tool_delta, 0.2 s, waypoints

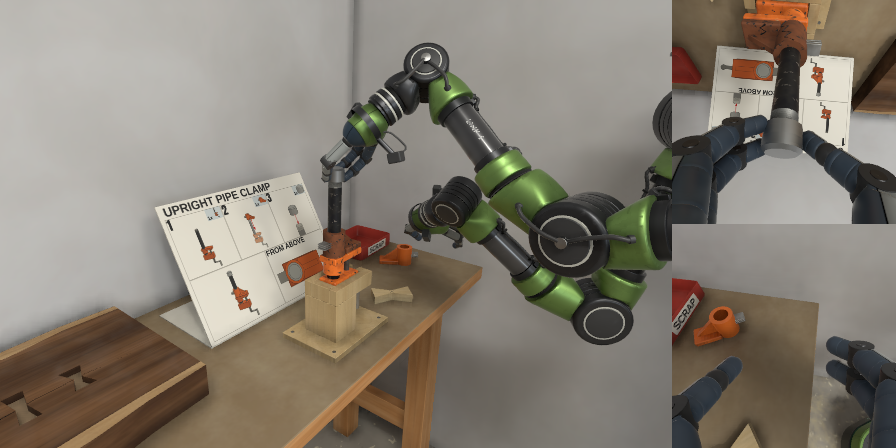R 249 383 993, 35 63 69, 91 -7 -40, 74, tips 0 -46 145, 12 45 147, -12 45 147. L 1 182 803, -47 79 40, -64 1 -77, 26, tips 0 21 144, 12 -22 146, -12 -21 146. Base. Camera 528, 0 33 94, 100 -1 0

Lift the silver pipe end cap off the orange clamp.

R500500500500500500501t500500500i500499500m500499500 L497498496472500466485t500475489i500518494m500518494
